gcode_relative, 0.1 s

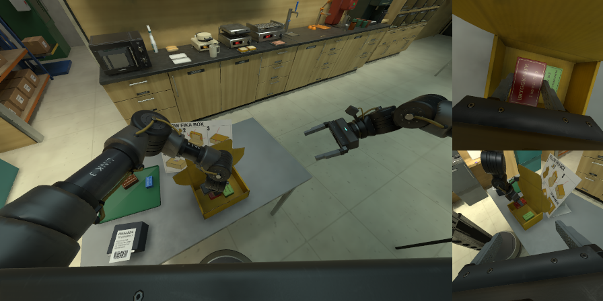R 502 -338 381, 3 83 -56, 100 -1 4, 110. L 456 60 119, 30 15 -94, 44 -90 0, 56. Base. Camera 127 -1 807, 64 -1 -77, -2 -100 0

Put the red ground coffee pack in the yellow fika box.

T2 G91 G1 X1.1 Y0.3 Z-16.1 A0.0 B0.0 C0.0 S43.7
